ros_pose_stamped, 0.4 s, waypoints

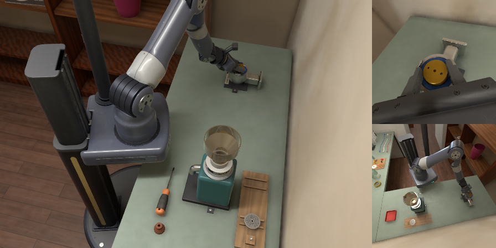R 503 396 98, 72 27 -63, 36 -93 1, 50. Base. Camera 179 -751 1164, 5 61 -79, 100 -6 1
pose: {position: {x: 0.5033, y: 0.3965, z: 0.0980}, orientation: {x: -0.889, y: -0.166, z: -0.421, w: 0.075}}
gripper: {position: 0.0502}
base: {forward: 0.0000, left: 0.0000, turn_left: 0.000}

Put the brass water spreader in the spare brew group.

pose: {position: {x: 0.5031, y: 0.3963, z: 0.0961}, orientation: {x: -0.890, y: -0.159, z: -0.421, w: 0.076}}
gripper: {position: 0.0652}
base: {forward: -0.0003, left: 0.0002, turn_left: 0.000}
